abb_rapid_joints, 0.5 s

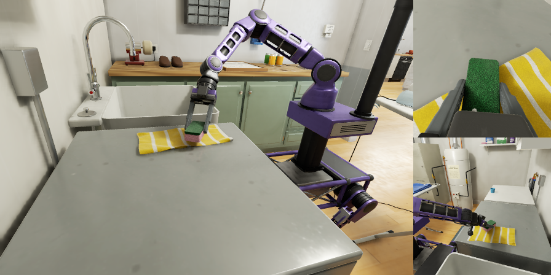R joints 41 60 61 100 -16 19 -56, 618 159 49, 36 65 -67, 87 -48 0, 49. Torso joints 73. Camera 769 762 319, -27 -86 -44, -96 27 5
MoveAbsJ [41.4,59.6,61.2,100.0,-15.7,19.5,-55.7], vmax, fine, tool0;
g_MoveTo 49.1;
Set_torso [73.4];

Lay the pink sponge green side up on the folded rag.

MoveAbsJ [40.5,61.9,60.9,94.9,-16.0,22.6,-56.8], vmax, fine, tool0;
g_MoveTo 43.1;
